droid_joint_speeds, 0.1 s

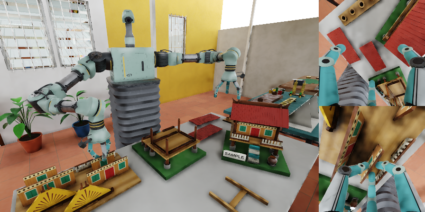R joints 50 52 -64 110 -151 110 4, 432 -282 82, 0 0 -100, -98 -22 0, 20, tips 0 -17 147, 16 9 147, -16 9 147. L joints 91 80 -87 102 -127 115 -4, 405 498 262, 0 0 -100, 98 21 0, 134, tips 0 75 147, 65 -38 147, -65 -37 147. Torso joints 434. Base. Camera 1090 -295 530, -86 40 -33, 43 90 -2

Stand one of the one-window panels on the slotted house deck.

[0.00, 0.00, 0.00, 0.00, 0.00, 0.00, 0.00, 0.92, 0.000, 0.017, 0.000, -0.012, -0.007, 0.000, 0.012, -0.007, 0.000, 0.00, 0.00, 0.00, 0.00, 0.00, 0.00, 0.00, 0.06, 0.000, 0.000, 0.000, 0.000, 0.000, 0.000, 0.000, 0.000, 0.000, 0.000, 0.000, 0.000, 0.00]
